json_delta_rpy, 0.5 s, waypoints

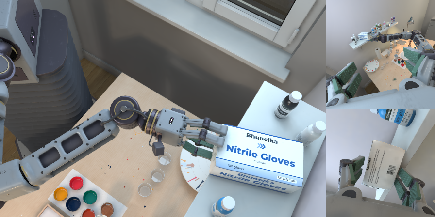R 641 -567 595, 90 -43 0, 0 0 -100, 88. L 343 22 803, 24 -87 -44, -96 -29 4, 112. Camera 453 -804 1264, 9 45 -89, 99 -11 5

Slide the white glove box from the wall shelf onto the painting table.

{"right": {"position": {"x": 0.6, "y": -0.5, "z": -1.1}, "rotation": {"roll": -0.1, "pitch": -0.1, "yaw": 0.0}, "grip": 0.62}, "left": {"position": {"x": 1.4, "y": -0.3, "z": -0.3}, "rotation": {"roll": -0.1, "pitch": 0.0, "yaw": 0.0}}}
